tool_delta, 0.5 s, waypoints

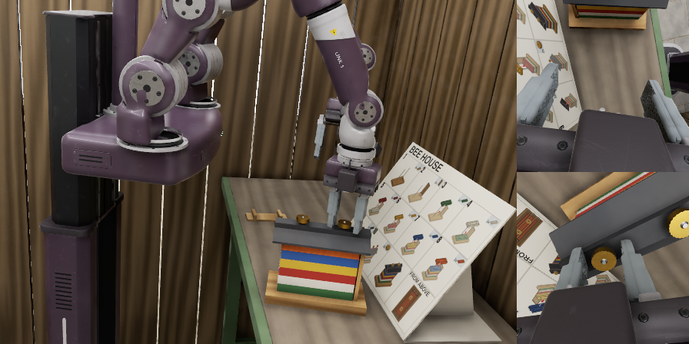R 203 387 921, 0 100 1, -91 0 41, 40. L 210 305 1095, -11 88 -45, -97 1 25, 94. Base. Camera 555, 3 31 95, 100 -9 0

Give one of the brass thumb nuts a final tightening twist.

R502506478500500468500 L500500500500500500501 B500500500
